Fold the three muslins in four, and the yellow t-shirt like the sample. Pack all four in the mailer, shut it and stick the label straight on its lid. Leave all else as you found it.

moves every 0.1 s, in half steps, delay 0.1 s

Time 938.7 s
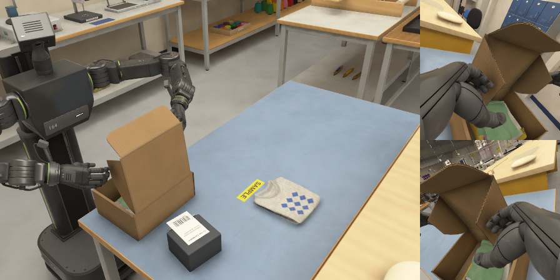C533 R410665470547542578586499449045t512511604i518568606m503568605r489568602l477570591e297654464 L453665520430542442436500577045t512489604i517432606m503432605r490432602l477430592e451651636

R481520518i500499500 L481520518
R482518516 L481518518
R484518515 L484518515
R485516511 L487516512
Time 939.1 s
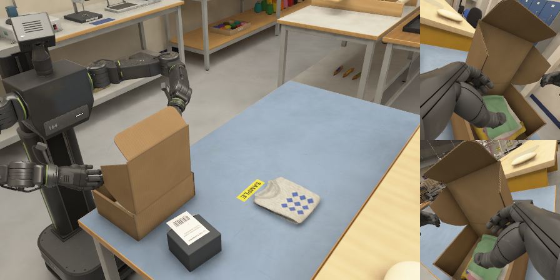C533 R407669473547542578586499449044t512511604i518568606m503568605r489568602l477570591e294655465 L450669523430542442436500577044t512489604i517432606m503432605r490432602l477430592e450652639

R488512508 L488514508
R491508505 L491508505
R496504504 L496504504
hold
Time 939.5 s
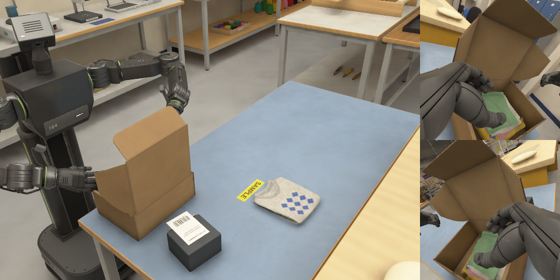C533 R406671474547542578586499449044t512511604i518568606m503568605r489568602l477570591e291656465 L448671524430542442436500577044t512489604i517432606m503432605r490432602l477430592e450653641

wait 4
L498498504
R499498501
hold
hold
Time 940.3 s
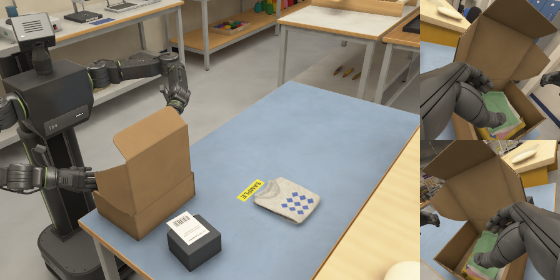C533 R406671474546542578586500449044t512511604i518568606m503568605r489568602l477570591e291656465 L448671524430542442436500577044t512489604i517432606m503432605r490432602l477430592e450653641

R492494494t500497500i500504500m500504500r500504500l500504500 L507496510t500504500i500496499m500496500r499495500l500496500
R485490484t500491500i500509500m500509500r500510500l500508499 L516492518t500509500i500491499m500491500r499490500l501493499
R477486470503500500500 L527486526499500501500i500492500
R473482459r500505500 L537482531497500503500r500495500l500496499
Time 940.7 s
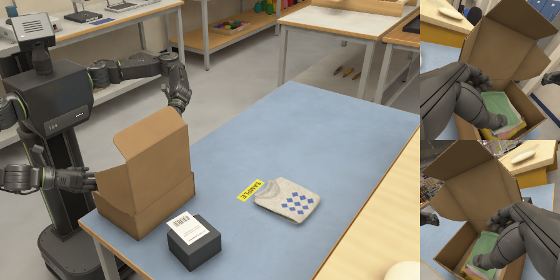C533 R404670472546542578586500449056t512505604i518574606m503574605r489575602l477576591e291656466 L450671526430542442436499577056t512495604i517426605m503426605r489425602l477425591e450654642

R473480448504500499500m500502500 L550478533
R478476441504500499500 L558478530498500504500
R489476439504500499500 L563474520498500504500
R502474438504500499500 L565474508497500506500
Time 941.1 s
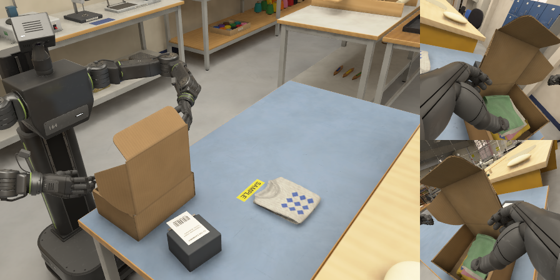C533 R400667462547540579586501449062t512502604i518576606m503577605r489577602l477578590e289657466 L460667531429540442436499577062t512498604i517423606m503423605r489423602l477422591e449655645

R518474440504500499500 L564474492
R529478440506500500500 L564478478498500504500
R539480442 L562480469498500504500
R544484445503500500500e586508496 L559482464
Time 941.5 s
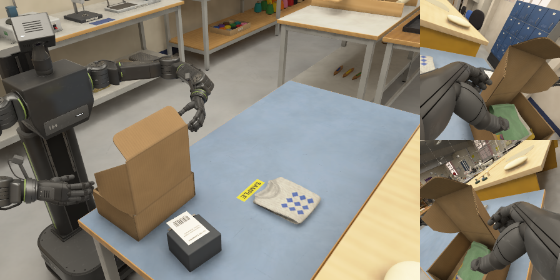C533 R403662451546537581586502450062t512502604i518576606m503577605r489577602l477578590e297657465 L472663529428537442437498577062t512498604i517423606m503423605r489423602l477422591e450656639

R550486451503502500500 L555484459497500503500
R555488457504502499500 L550486454e509508410
R562486469 L539488445499498501500e503506410
R567490481 L527492439500498503500
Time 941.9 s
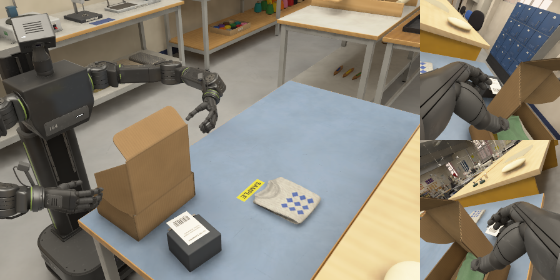C533 R413660441546535582586503450062t512502604i518576606m503577605r489577602l477578590e313657464 L482660521427535442437498578062t512498604i517423606m503423605r489423602l477422591e453656625

R567492492 L516492438
R562494499500502500500 L506494442499498501500
R551496504 L499494452
R538496508 L496496463
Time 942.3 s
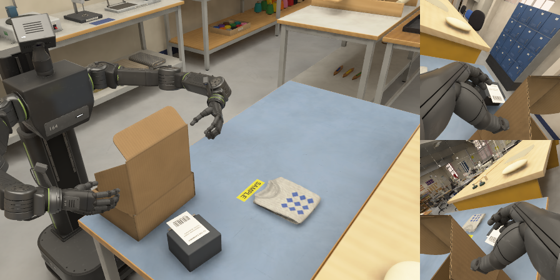C533 R424659439546534582586504450062t512502604i518576606m503577605r489577602l477578590e330655468 L485659510426534441437497578062t512498604i517423606m503423605r489423602l477422591e452656610

R522496506501500499500 L496498479
R508498506 L496498490500500500500
hold
L496498501
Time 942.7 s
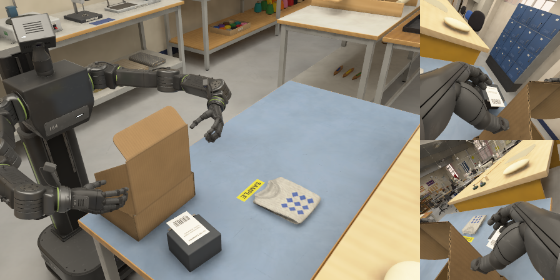C533 R429659440546533582586504450062t512502604i518576606m503577605r489577602l477578590e339653471 L485659506426534441437497577062t512498604i517423606m503423605r489423602l477422591e451656604

hold
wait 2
R497500506
R496500507
hold
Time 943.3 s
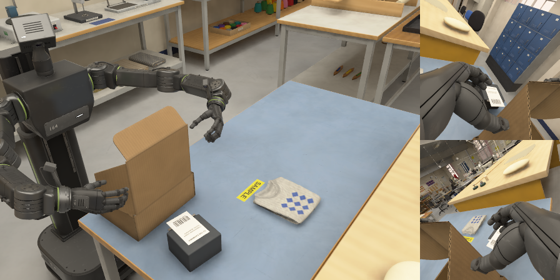C533 R429659440546533582586504450062t512502604i518576606m503577605r489577602l477578590e339653471 L485659506426534441437497577062t512498604i517423606m503423605r489423602l477422591e451656604

R494498505
hold
hold
hold
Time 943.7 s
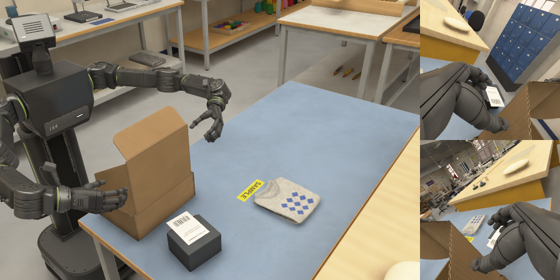C533 R428659440547533582586504450062t512502604i518576606m503577605r489577602l477578590e337654470 L485659506426534441437497577062t512498604i517423606m503423605r489423602l477422591e451656604

R497498508 L494498503
R498498513500498500500 L490498501500502500500
R498498518499496501500 L484498501500506500500
R498498521500494500500 L480498499500508500500
R498498524499492499500 L477498499500508500500
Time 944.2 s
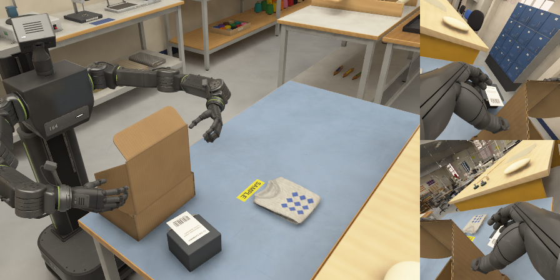C533 R429659441546533582587504451062t512502604i518576606m503577605r489577602l477578590e336654470 L484659506426534442438497578062t512498604i517423606m503423605r489423602l477422591e451656604

R498498527499490499500 L475498496500508500500
R499498528499490499500 L475498496500508500500
R499498528500490500500 L473498495500508500500
R502498528500492500500t501500500 L473498495499510499500
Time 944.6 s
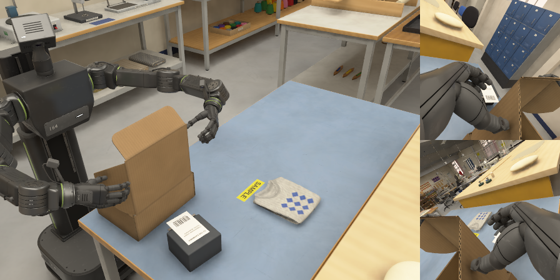C533 R429659445541534585589503455062t512502604i518576606m503577605r489577602l477578590e336655470 L480659505423534446442497581062t512498604i517423606m503423605r489423602l477422591e451656604

R502498528499492499500 L473498492497510500500
R505498528499492499500 L473498492497508500500
R506498527499492499500 L475498491499508499500
R508498529499492499500 L475498491499508499500t501500501
